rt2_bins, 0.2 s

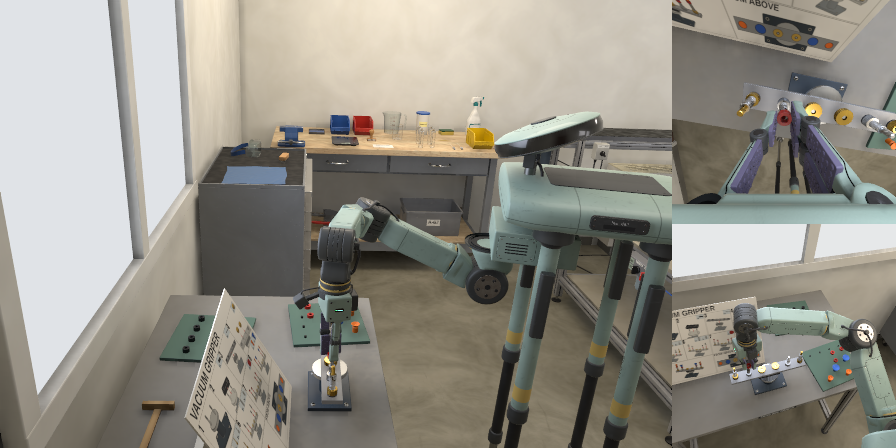R 552 423 171, 0 0 -100, 44 -90 0, 17. Base. Camera 345 1441 860, 19 -91 -36, -98 -22 4

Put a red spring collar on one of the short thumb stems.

0 128 128 118 128 128 128 255 128 128 128
